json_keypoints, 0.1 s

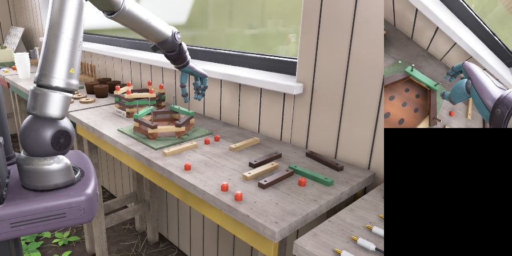R 523 299 128, -1 3 -100, 94 35 1, 34, tips 15 24 125, 23 74 126, 4 73 126, -10 40 66, -22 39 60. Base. Camera 91 -819 422, 34 88 -32, 93 -36 -1
{"arm": {"points": [523.7, 294.8, 247.5, 497.6, 289.4, 127.4, 548.4, 308.5, 127.7], "thumb": [15.1, 24.3, 125.0], "index": [22.7, 73.7, 126.0], "middle": [3.9, 73.4, 125.5], "ring": [-10.0, 39.8, 66.3], "little": [-21.6, 39.2, 59.7]}, "base": [0.0, 0.0, 0.000]}

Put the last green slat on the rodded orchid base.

{"arm": {"points": [542.8, 238.1, 241.6, 517.2, 232.4, 121.5, 567.6, 251.1, 121.9], "thumb": [15.0, 22.6, 124.8], "index": [22.9, 72.0, 125.9], "middle": [5.8, 70.5, 125.5], "ring": [-10.1, 40.4, 66.3], "little": [-21.4, 39.3, 59.7]}, "base": [-0.1, 0.0, 0.000]}
